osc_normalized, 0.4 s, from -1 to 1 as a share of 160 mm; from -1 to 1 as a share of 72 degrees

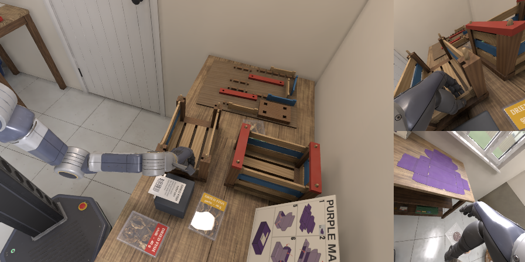R 357 -235 193, 0 0 -100, 100 0 0, 96, tips 15 -12 123, 21 106 124, 4 106 125, -13 107 122, -28 104 102. L 344 621 59, 20 19 -96, 46 -89 -8, 6, tips 16 -35 125, 21 -57 126, 5 -55 125, -13 -51 122, -28 -52 110. Base. Camera 652 329 826, -44 44 -78, 65 76 6

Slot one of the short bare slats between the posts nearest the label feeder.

[0.001, 0.002, 0.000, 0.000, 0.000, 0.000, -1.00, 0.000, 0.000, 0.000, 0.000, 0.000, 0.000, 0.000, 0.000, 0.000, 0.000, 0.000, 0.000, 0.000, 0.000, 0.000, 0.000, 0.000, 0.000, 0.000, 0.000, 0.000, 0.67, 0.000, 0.023, 0.001, 0.001, -0.031, 0.000, 0.000, -0.037, 0.000, -0.001, -0.062, 0.000, -0.006, -0.061, 0.000, 0.000, 0.000, 0.000]
